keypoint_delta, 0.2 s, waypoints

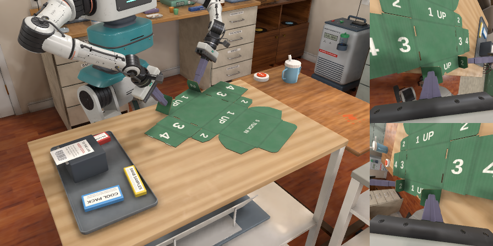R -95 642 1163, 36 81 47, -48 59 -64, 0. L 42 643 1346, -36 80 -47, -48 -59 -65, 0. Base. Camera 695, -1 54 84, 100 1 0

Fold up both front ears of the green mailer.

R531522541490515486484515478 L468522459514516517515512518 B500500500
